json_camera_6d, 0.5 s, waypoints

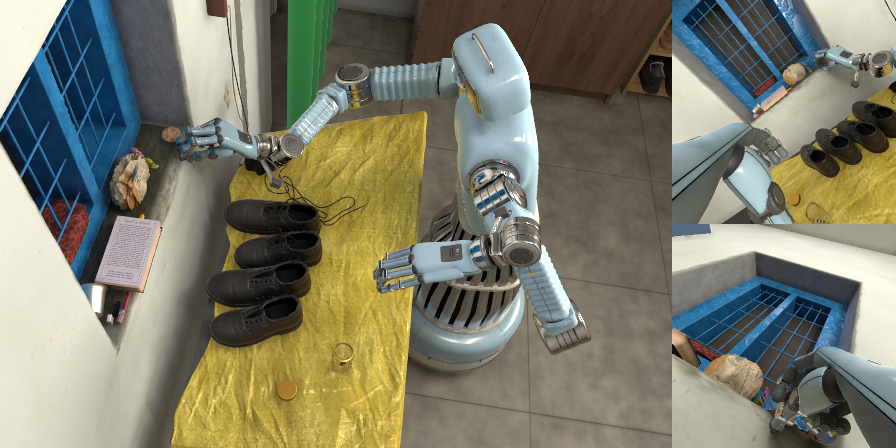R -341 -162 1517, -90 40 19, -36 -41 -84, 20, tips 16 72 127, 26 108 127, 6 108 127, -9 63 72, -20 61 62. L 157 106 1314, -7 54 84, 100 7 4, 108, tips 16 -23 126, 25 -155 127, 7 -155 127, -11 -156 122, -28 -156 103. Camera 2195, 7 -54 -84
{"right": {"position": [-0.341, -0.162, 1.517], "rotation": [0.261, 0.822, -0.507, -0.358, -0.405, -0.841], "gripper": 0.020, "thumb": [0.016, 0.072, 0.127], "index": [0.026, 0.108, 0.127], "middle": [0.006, 0.108, 0.127], "ring": [-0.009, 0.063, 0.072], "little": [-0.020, 0.061, 0.062]}, "left": {"position": [0.157, 0.106, 1.314], "rotation": [0.039, -0.837, 0.545, 0.997, 0.071, 0.037], "gripper": 0.108, "thumb": [0.016, -0.023, 0.126], "index": [0.025, -0.155, 0.127], "middle": [0.007, -0.155, 0.127], "ring": [-0.011, -0.156, 0.122], "little": [-0.028, -0.156, 0.103]}}

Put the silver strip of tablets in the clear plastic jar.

{"right": {"position": [-0.341, -0.161, 1.517], "rotation": [0.261, 0.821, -0.507, -0.358, -0.405, -0.841], "gripper": 0.009, "thumb": [0.016, 0.078, 0.127], "index": [0.026, 0.102, 0.127], "middle": [0.007, 0.102, 0.127], "ring": [-0.009, 0.063, 0.071], "little": [-0.020, 0.060, 0.062]}, "left": {"position": [0.157, 0.106, 1.314], "rotation": [0.040, -0.837, 0.545, 0.997, 0.071, 0.037], "gripper": 0.108, "thumb": [0.016, -0.023, 0.126], "index": [0.025, -0.155, 0.127], "middle": [0.007, -0.155, 0.127], "ring": [-0.011, -0.156, 0.122], "little": [-0.028, -0.156, 0.103]}}
